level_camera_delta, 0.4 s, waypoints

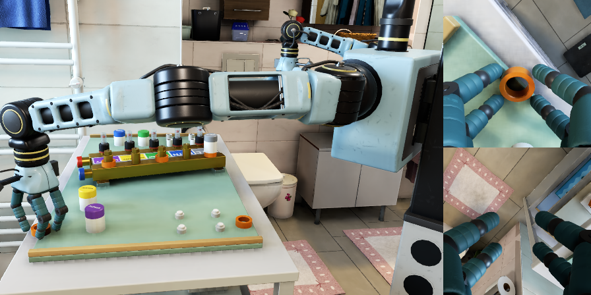R 236 244 1375, 0 100 0, -62 0 -79, 34, tips 18 -25 131, 19 25 131, -19 25 131, -19 -24 131. L -348 403 697, 1 100 0, -85 1 53, 28, tips 18 22 131, 19 -22 132, -19 -22 131, -19 22 131. Base. Camera 432, 1 31 95, 100 -4 0

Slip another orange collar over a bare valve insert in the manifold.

R500500500500500500499t500500500i500500500m500499500r500500500 L500500500500500500472t500491499i500511499m500511499r500489499 B500500500
